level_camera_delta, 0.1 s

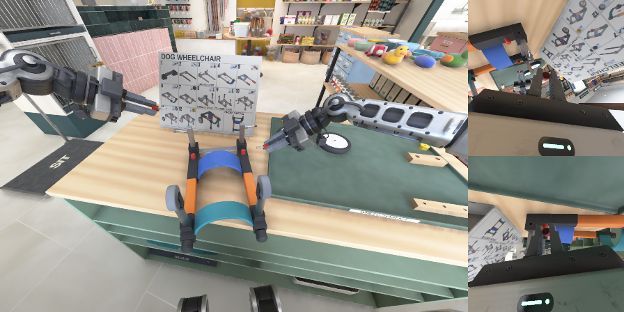R 115 334 401, -72 68 10, 10 25 -96, 14. L -233 210 418, 68 56 47, -10 -57 82, 15. Base. Head -7 43. Camera 405, 0 69 73, 100 0 0

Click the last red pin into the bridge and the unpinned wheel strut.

R501500500500500500486 L501500500500500500485 B500500512
